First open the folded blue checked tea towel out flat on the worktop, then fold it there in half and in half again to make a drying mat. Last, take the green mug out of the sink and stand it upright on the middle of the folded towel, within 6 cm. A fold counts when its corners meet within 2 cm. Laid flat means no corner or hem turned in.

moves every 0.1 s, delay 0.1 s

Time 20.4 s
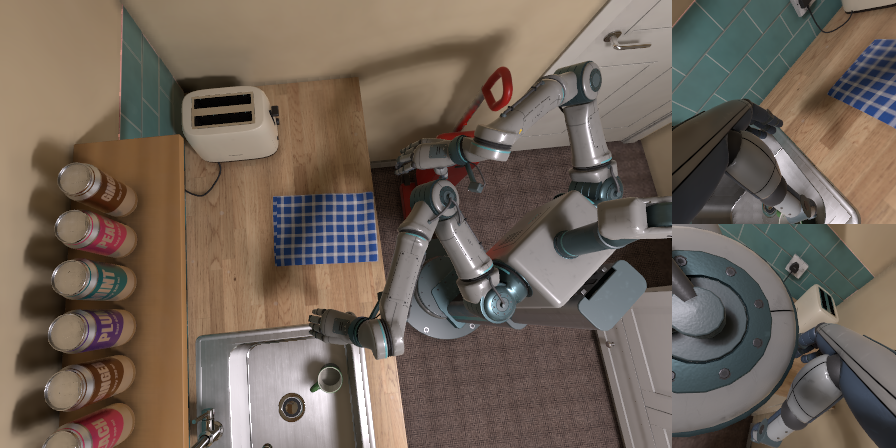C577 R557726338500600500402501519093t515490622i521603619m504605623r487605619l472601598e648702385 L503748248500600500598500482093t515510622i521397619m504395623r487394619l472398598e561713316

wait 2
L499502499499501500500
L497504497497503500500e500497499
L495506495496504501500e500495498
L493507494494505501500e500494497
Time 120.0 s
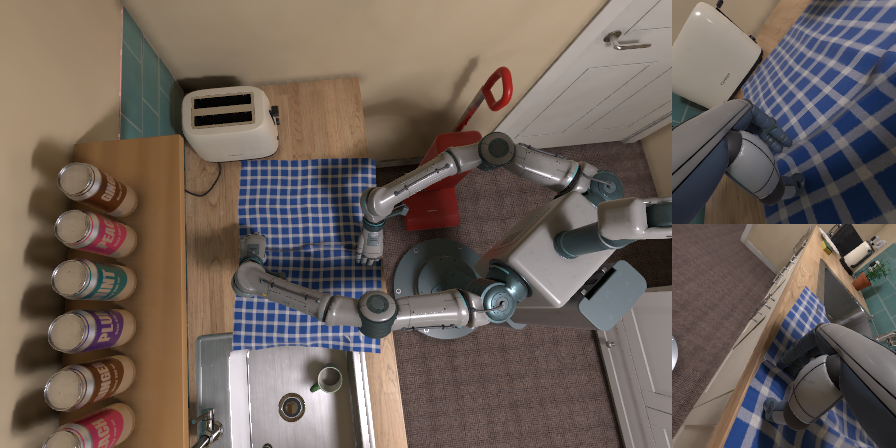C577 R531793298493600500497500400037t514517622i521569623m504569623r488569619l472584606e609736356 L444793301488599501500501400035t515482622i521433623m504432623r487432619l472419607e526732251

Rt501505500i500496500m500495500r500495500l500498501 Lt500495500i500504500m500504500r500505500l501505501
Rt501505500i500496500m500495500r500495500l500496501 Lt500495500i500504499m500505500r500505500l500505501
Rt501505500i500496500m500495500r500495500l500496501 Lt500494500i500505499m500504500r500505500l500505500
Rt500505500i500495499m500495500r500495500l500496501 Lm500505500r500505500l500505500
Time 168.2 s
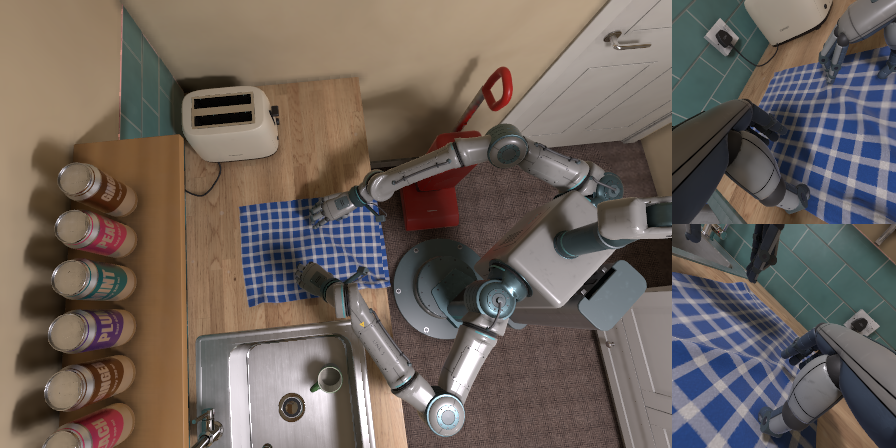C577 R496789321467594488412465468069t515506622i521590623m504590623r487590619l472590604e610720354 L491774278500600500580500440070t515495622i521410623m504410623r487410620l472409604e563739195

Rt500498500e501506506
Re501508508
hold
Re501508507
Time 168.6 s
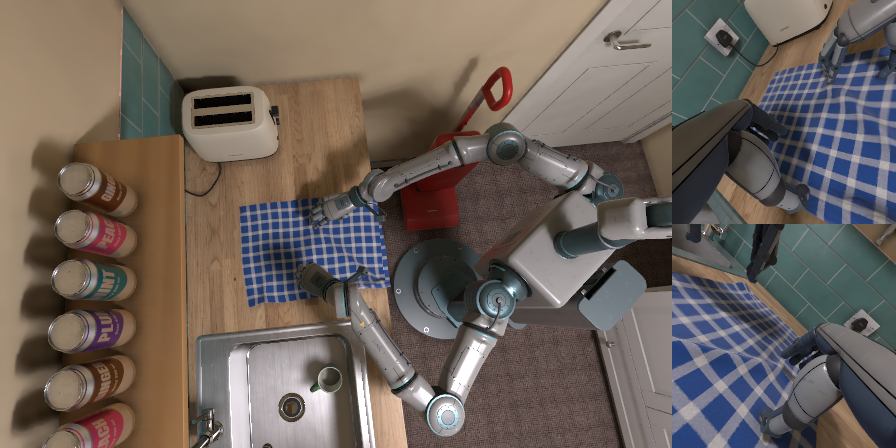C577 R496789321467594487412465468070t515505622i521590623m504590623r487590619l472590604e611723356 L491774278500600500580500440070t515495622i521410623m504410623r487410620l472409604e563739195

Re502509508
Re502511509
Re502513509
Re502515509
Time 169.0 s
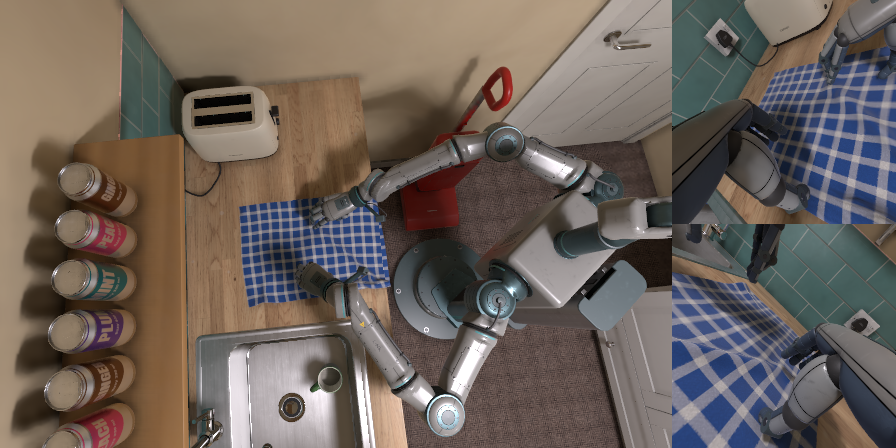C577 R496789321467594487412465468070t515505622i521590623m504590623r487590619l472590604e611726359 L491774279500600500580500440070t515495622i521410623m504410623r487410620l472409604e563739195

Re501519509
Re503522510
R500502501t501498501e502518507
Re501509503
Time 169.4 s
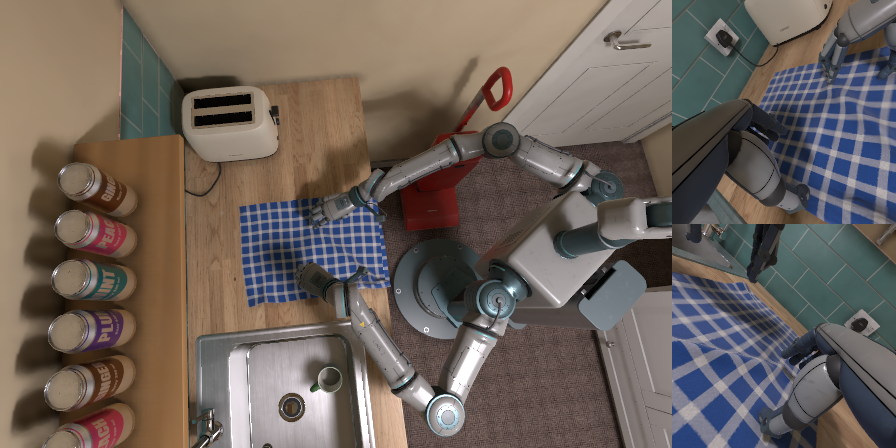C577 R496789321467594487412465468070t515505622i521590623m504590623r487590619l472590604e612734363 L491774279500600500580500440070t515495622i521410623m504410623r487410620l472409604e563739195

R503503501501501499500 L501501500500497500500
R509504503501502497500t500497500 L503502501500493500500
R514505505502503495500 L505503503500491500500
R516505506502503494500t500494499 L506503504500489500500
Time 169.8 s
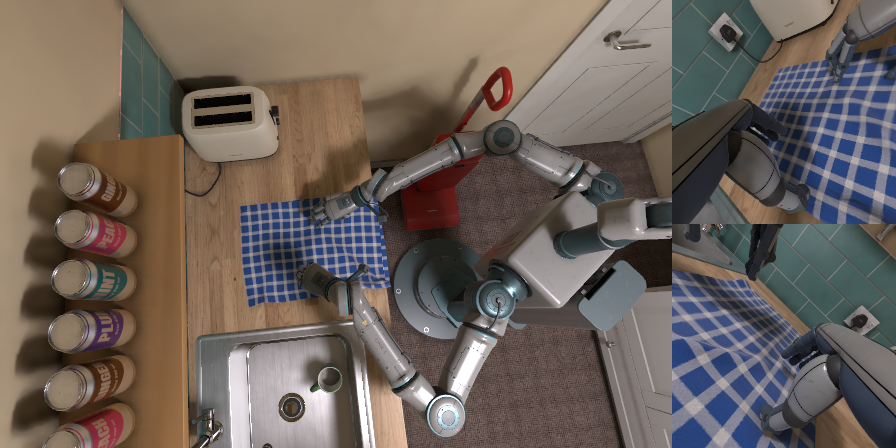C577 R498790322469594488411467469067t515508623i521590623m504590623r487590619l472590604e613733365 L491775279500600500583500444070t515495622i521410623m504410623r487410620l472409604e563739195

R517505506502503494500t500492499 L505502503500489500500
R517505506502503494500 L505503503500489500500
R517505506502504493500t500492500e505488505 L505503503500489500500
R516505506502504493500t500492500e505489504 L505503502500489500500
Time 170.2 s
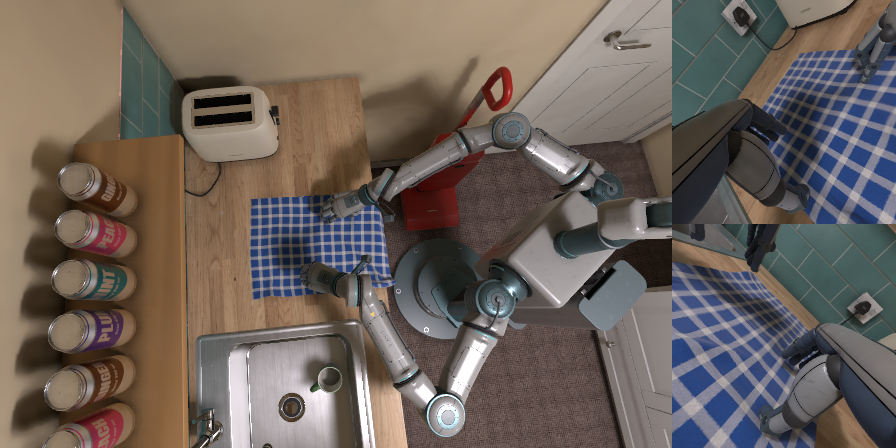C577 R506791324478597493406477473068t515507622i521590623m504590623r487590619l472590604e616725367 L494776280500600501592500460070t515495622i521410623m504410623r487410620l472409604e563738195

R517505506502503494500 L505503503500490500500
R517505506502502495500 L505503503499490500500
R517504506501502496500 L505503503499489500500
R518504506e509483504 L505503503500489500500
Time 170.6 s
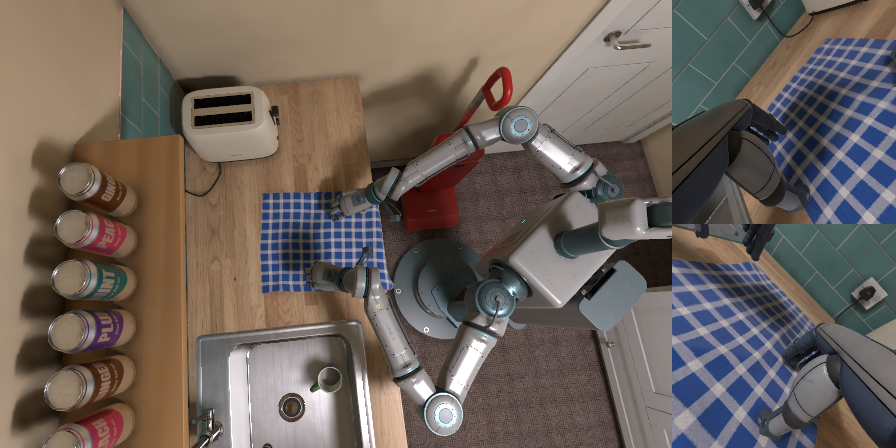C577 R514791327486599496404485477071t515504622i521590623m504590623r487590619l472590604e618720369 L497777281499600500597501476070t515495622i521410623m504410623r487410620l472409604e561737196

R514503505t500496500 L504502502500492500500
R507503502 L502501501
Rt499498500
Rt500499500
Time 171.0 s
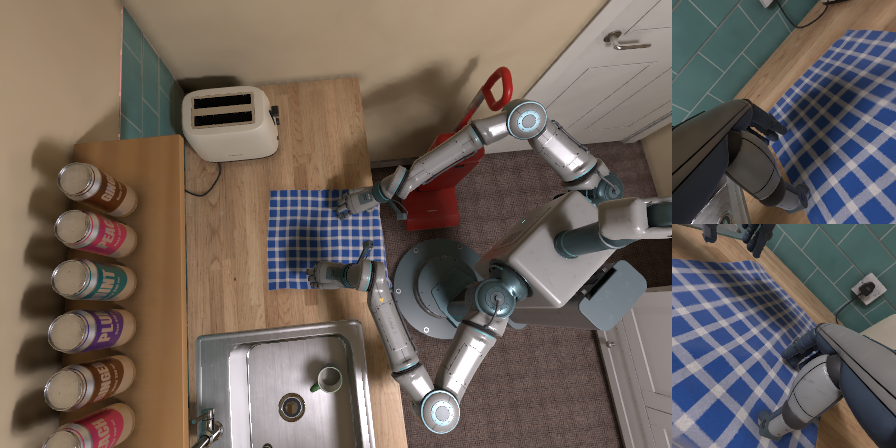C577 R518792328487599496403486478072t515503622i521590623m504590623r487590619l472590604e621715370 L498778282499600500599501485070t515495622i521410623m504410623r487410620l472409604e560736197

hold
Rt500501500
R500503501
hold
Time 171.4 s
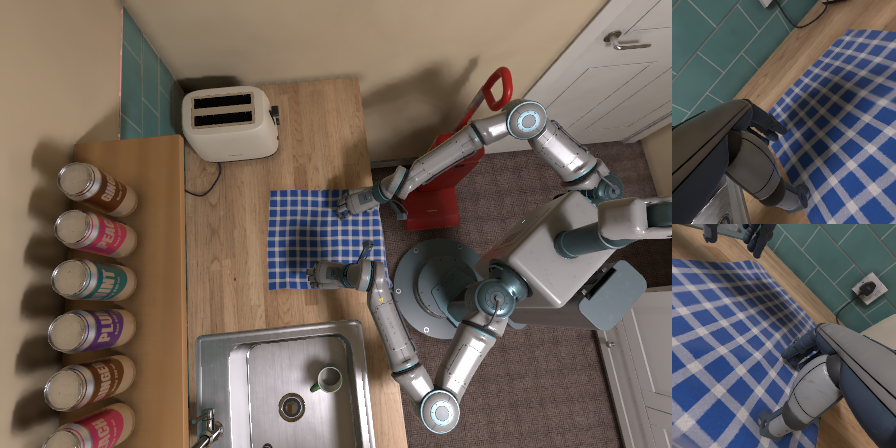C577 R518792328487599496403487478072t515503622i521590623m504590623r487590619l472590604e621715370 L498778282499600500599501485070t515495622i521410623m504410623r487410620l472409604e559736197

hold
hold
hold
hold
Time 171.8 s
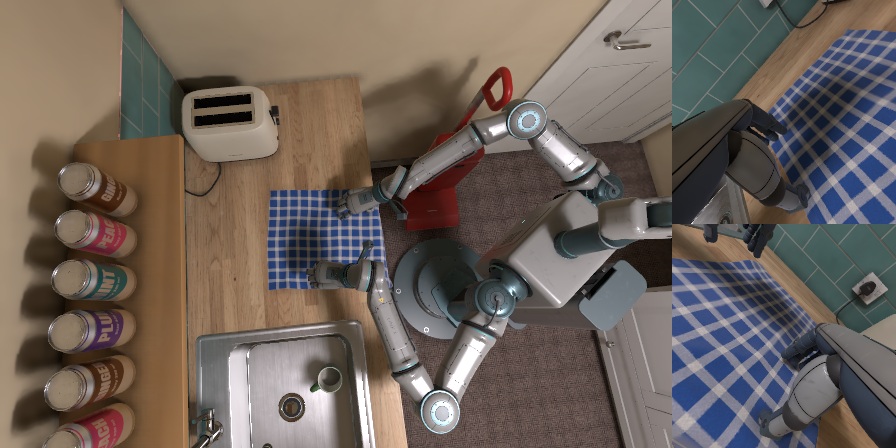C577 R518792328487599496403487478072t515504621i521590623m504590623r487590619l472590604e621715370 L498778282499600500599501485070t515495622i521410623m504410623r487410620l472409604e559736197

hold
hold
hold
hold
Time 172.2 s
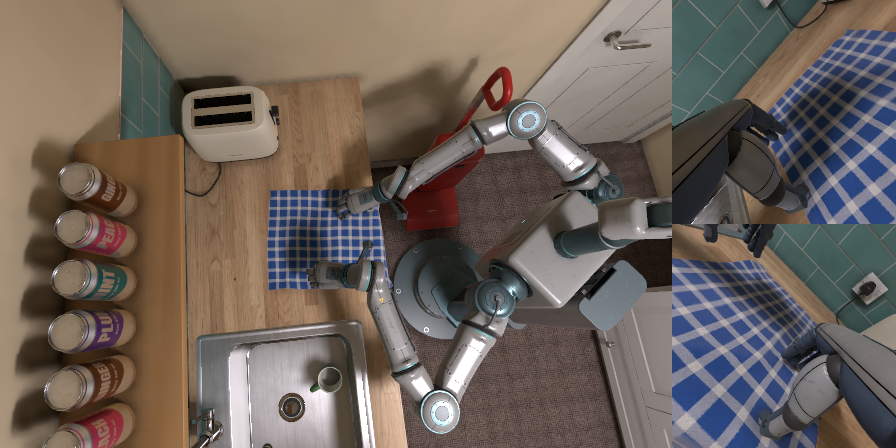C577 R518792328487599496403487478071t515504621i521590623m504590623r487590619l472590604e621715370 L498778282499600500599501485070t515495622i521410623m504410623r487410620l472409604e560736197

hold
R498501502 L501501500
R494493506501504498500 L507505501500498500500
R489484510501509496500 L514510502500496500500
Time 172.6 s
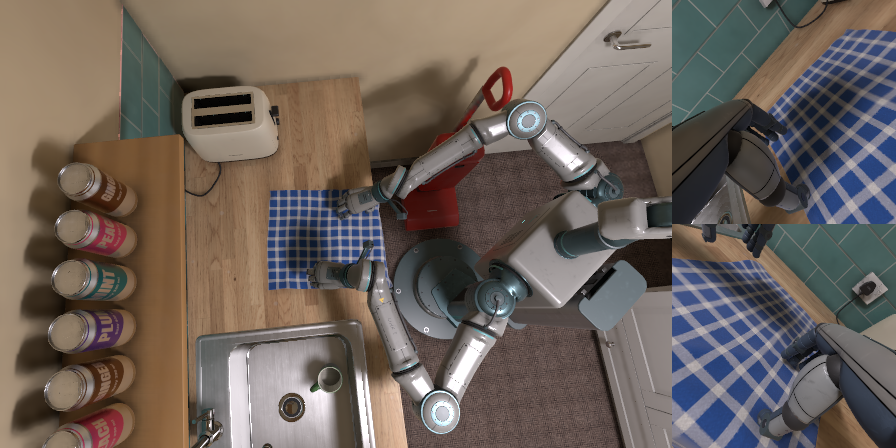C577 R518791328488599497403487479072t515503622i521590623m504590623r487590619l472590604e621715370 L499778282499600500599501485070t515495622i521410623m504410623r487410620l472409604e560736197

R485483513501511495500t500501500 L516514502500495500500
R482490518501511494500 L514516501500495499500
R481501519500511494500 L509518501500495500500
R483510517500510495500t500501500 L506520501500495500500
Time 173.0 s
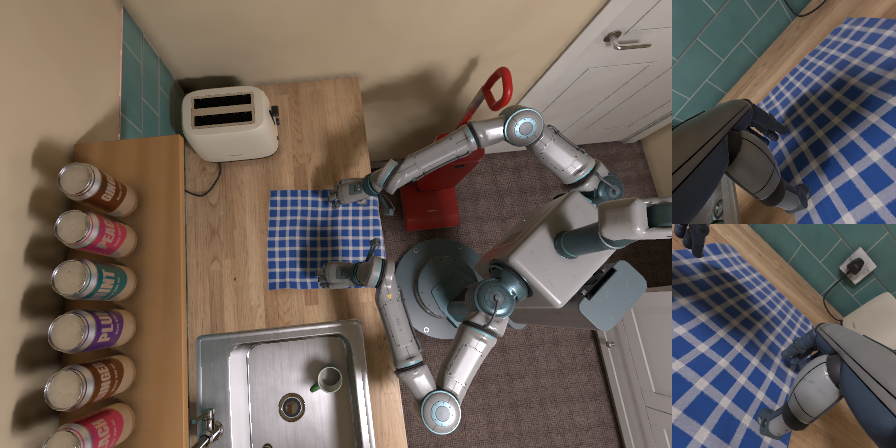C577 R511786335496600499400496494071t515504622i521590623m504590623r487590619l472590604e618715365 L505785282500600500600500492070t515495622i521410623m504410623r487410620l472409604e560736197

R489513510501507497500 L504518501
R495513504 L502514500500498500500
R499511501501501500500e497508499 L501510500500499500500
R500509500 L500508500
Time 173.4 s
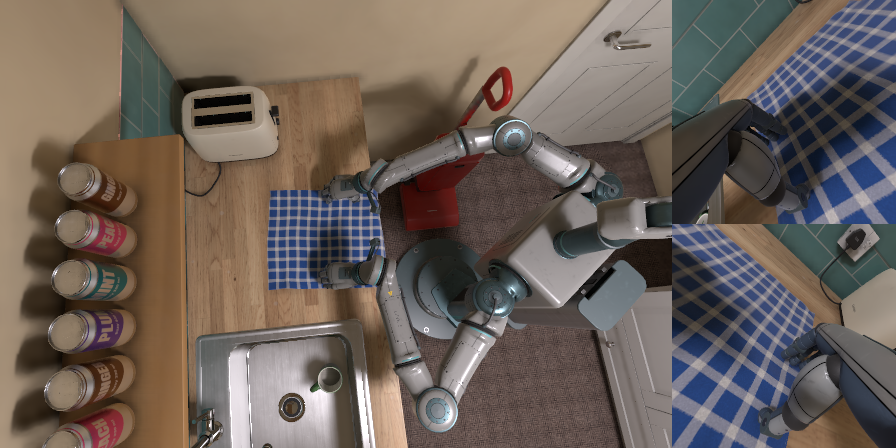C577 R508792339500600500400500503070t515505622i521590623m504590623r487590619l472590604e613720361 L506792282499600500600501497070t515495622i521410623m504410623r487410620l472409604e559735198

hold
R500502500 L500503500
Lt501500500
hold
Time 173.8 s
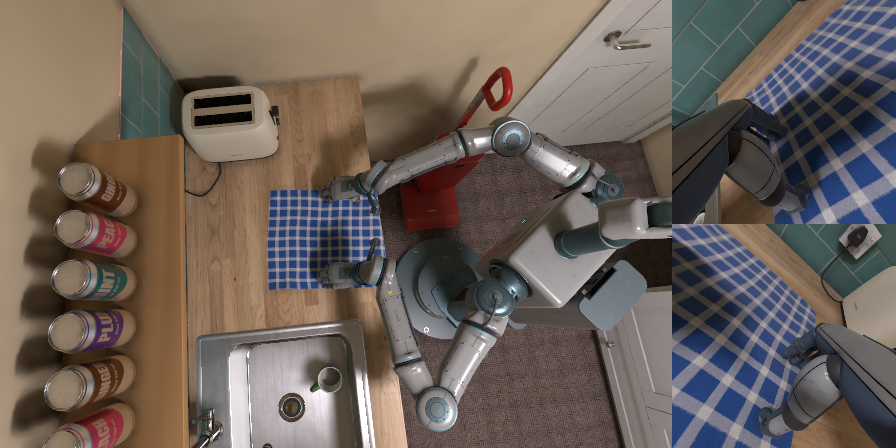C577 R508793339500600500400500503070t515505622i521590623m504590623r487590619l472590604e613722361 L506793283500600500600500497070t514495622i521410623m504410623r487410620l472409604e559735198

hold
Rt500500501
Rt500504500i500495500m500495500r500494500l500496501 Lt501495500i500505500m500505500r500504500l500504501
hold
Rt500504500i500494500m500495500r500494500 Li500505500m500505500
Rt500503500i500494500m500495500r500495500l500501500 Li500506500m500505500r500504500l500499500
Rt500503500i500493500m500495500r500495500 Lt501496500i500507500m500505500r500504500
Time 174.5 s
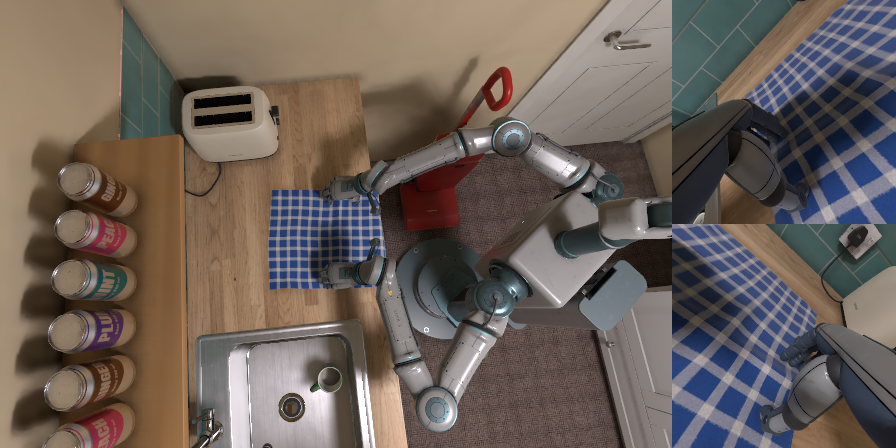C577 R508793339500600500400500503063t515508622i521585623m504586623r487584619l472587605e613722361 L506793283500600500600500497064t514493622i521415623m504414623r487414620l472413605e559735198

Rt500503500i500493500m500495500r500495500 Lm500505500r500504500l500499500
Rt500504500i500494500m500495500r500495500l501497501 Lt500496500i500506500m500505500r500504500l500503501
Rt500504500i500495500m500495500r500495500l501496501 Lt500496500i500505500m500505500r500505500l500504501
Rt500505500i500495500m500495500r500495500l500496501 Lt500496500i500505500m500505500r500505500l500504501
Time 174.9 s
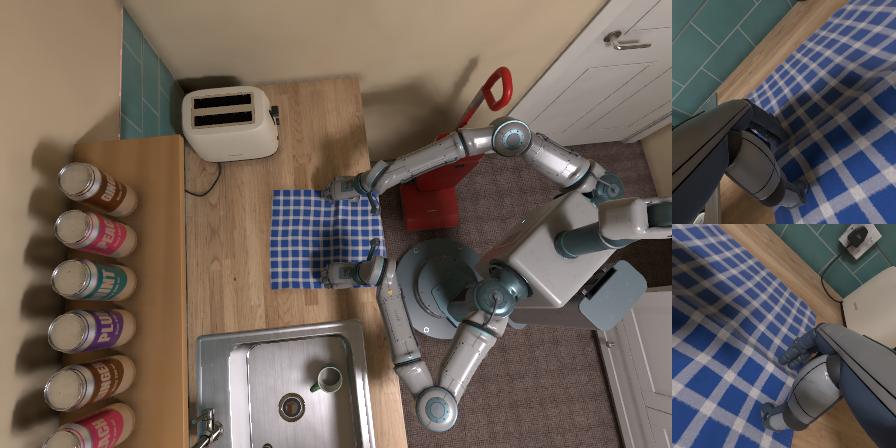C577 R508793339500600500400500503054t515511622i521577623m504581623r487579619l472588605e613722361 L506793283500600500600500497055t515490622i521422623m504419623r487418620l472412605e559735198

Rt500505500i500496500m500495500r500495500l500496501 Lt500495500i500504500m500505500r500505500l500504501
Rt500505500i500496500m500495500r500495500l500499500 Lt500495500i500504500m500505500r500506500l500501500
Rt500504500i500496500m500495500r500495500 Lt500495500i500504500m500505500r500506500
Rt500504500i500496500m500495500r500495500l500499500 Lt500495500i500504500m500505500r500506500l500501500
